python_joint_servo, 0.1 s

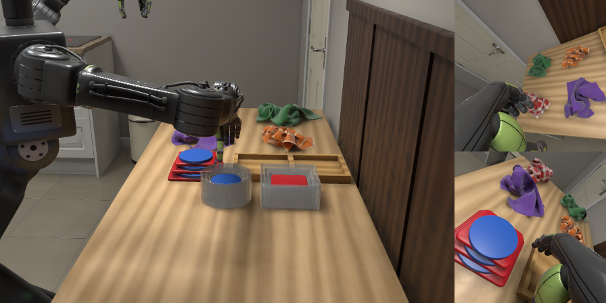R joints 78 41 -91 97 83 -45 -5, 501 -74 97, 0 2 -100, 49 87 2, 96, tips 15 -21 118, 21 110 122, 4 111 122, -12 111 119, -29 109 99. L joints 118 75 -69 107 91 -102 32, 398 372 445, 0 0 -100, -100 0 0, 55, tips 15 -12 124, 21 -82 126, 4 -82 125, -12 -83 122, -27 -84 109. Torso joints 429. Base. Camera -47 -1216 591, 41 83 -37, 90 -44 0
right.servo_j([1.353, 0.709, -1.583, 1.698, 1.444, -0.777, -0.082])
right.gripper.move(0.096)
right.move_thumb(0.015, -0.021, 0.118)
right.move_index(0.021, 0.110, 0.122)
right.move_middle(0.004, 0.111, 0.122)
right.move_ring(-0.012, 0.111, 0.119)
right.move_little(-0.029, 0.109, 0.099)
left.servo_j([2.052, 1.307, -1.206, 1.872, 1.592, -1.780, 0.559])
left.gripper.move(0.055)
left.move_thumb(0.015, -0.012, 0.124)
left.move_index(0.021, -0.082, 0.126)
left.move_middle(0.004, -0.082, 0.125)
left.move_ring(-0.012, -0.083, 0.122)
left.move_little(-0.027, -0.084, 0.109)
torso.move(0.429)
base.move(0.000, 0.000, 0.000)

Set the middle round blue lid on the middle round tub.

right.servo_j([1.337, 0.620, -1.599, 1.780, 1.271, -0.785, 0.160])
right.move_thumb(0.015, -0.011, 0.122)
right.move_index(0.021, 0.107, 0.123)
right.move_little(-0.029, 0.109, 0.100)
left.move_middle(0.004, -0.081, 0.125)
left.move_little(-0.028, -0.085, 0.109)
